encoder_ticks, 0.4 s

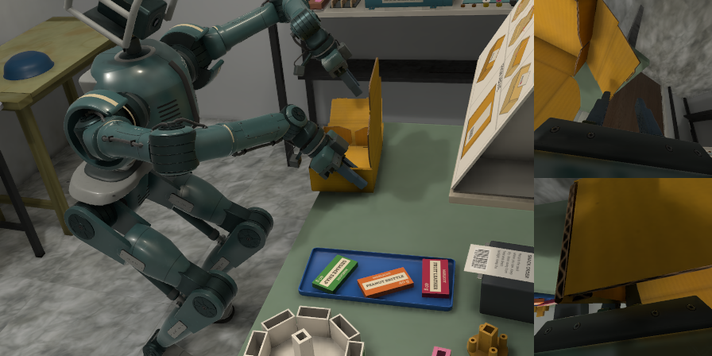R joints 104 28 -110 100 -126 59 -99, 597 -80 768, 70 8 -71, -11 99 1, 9. L joints 106 48 -91 112 -107 89 -94, 516 212 854, 51 13 -85, -37 93 -8, 44. Torso joints 157. Base. Camera 907 -1183 1529, -37 76 -53, 92 36 -14
3228,2369,793,3185,614,2720,921,9,3259,2592,1009,3319,832,3066,980,44,157,0,0,2048

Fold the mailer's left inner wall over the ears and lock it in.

3227,2369,792,3184,612,2720,922,9,3240,2692,965,3372,752,2944,806,44,157,0,0,2048
